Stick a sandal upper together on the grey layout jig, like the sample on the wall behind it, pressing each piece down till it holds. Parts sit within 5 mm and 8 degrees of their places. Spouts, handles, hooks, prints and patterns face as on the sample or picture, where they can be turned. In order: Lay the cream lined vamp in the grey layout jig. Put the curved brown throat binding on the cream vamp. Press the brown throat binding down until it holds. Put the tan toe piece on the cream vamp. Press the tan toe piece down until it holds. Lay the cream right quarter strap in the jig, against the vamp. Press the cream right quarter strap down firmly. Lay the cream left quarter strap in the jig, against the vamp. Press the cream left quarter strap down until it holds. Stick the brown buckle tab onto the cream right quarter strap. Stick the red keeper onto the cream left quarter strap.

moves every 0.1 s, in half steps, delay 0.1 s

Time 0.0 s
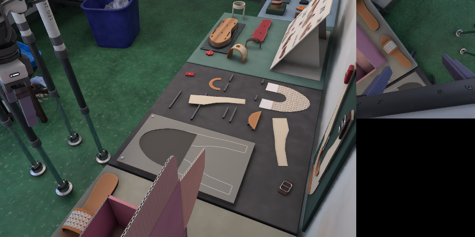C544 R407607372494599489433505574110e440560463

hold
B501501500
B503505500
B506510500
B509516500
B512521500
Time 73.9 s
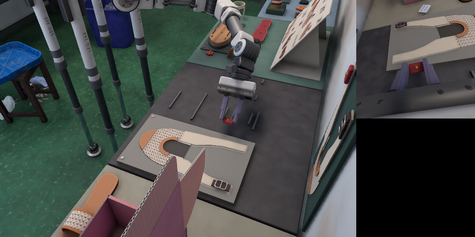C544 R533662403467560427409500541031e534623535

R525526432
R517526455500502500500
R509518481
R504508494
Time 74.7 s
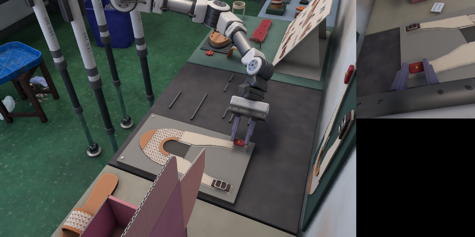C544 R536667393466560428410500543031e533626522

R502522500500502498500
R502518500
R500516500500500500500
R500516500
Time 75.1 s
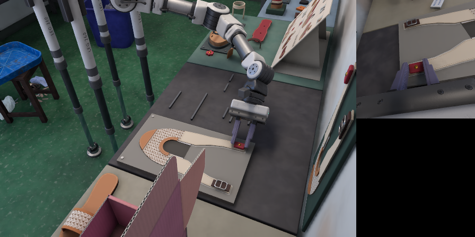C544 R537670393465560428410500543031e532629522

R500516500
hold
R500514500
R498510500502500498514
hold
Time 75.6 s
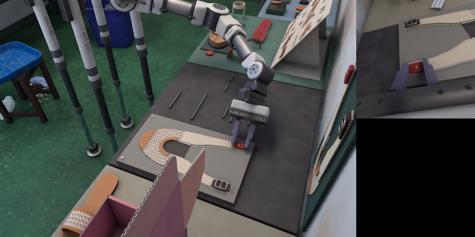C544 R537670393465560428410500543031e532629522

hold
hold
hold
hold
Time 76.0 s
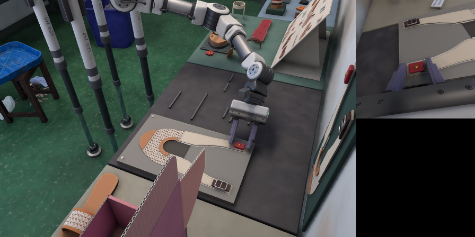C544 R537670393465560428410500543045e532629522

hold
hold
R500474498500500498540
R498440502500500498540
R487410515500500498540
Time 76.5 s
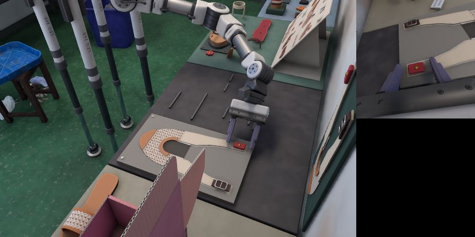C544 R537665393466560428410500543074e533626522

R472404534500500500536
R459410547
R452420555
R454436551
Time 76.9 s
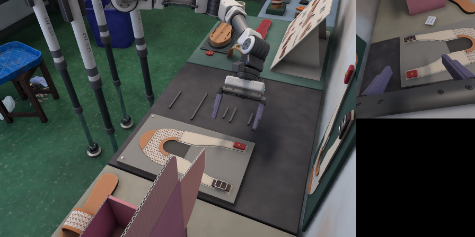C544 R529648401466560428410501543110e535615533

R463450541
R478472525
R491490509
hold
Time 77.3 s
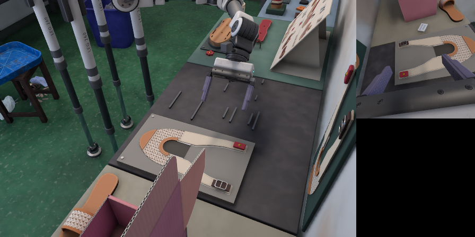C544 R524641407466560428410501543110e535611539

hold
hold
hold
hold
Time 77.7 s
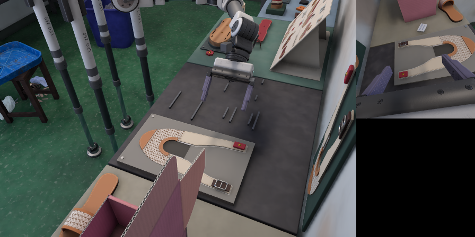C544 R524641407466560428410501543110e535611539

hold
hold
hold
hold
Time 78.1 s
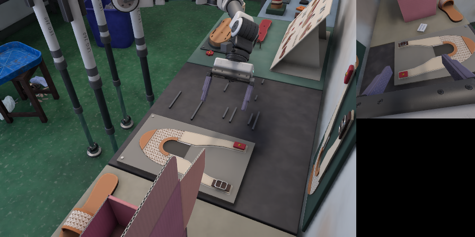C544 R524641407466560428410501543110e535611539

done
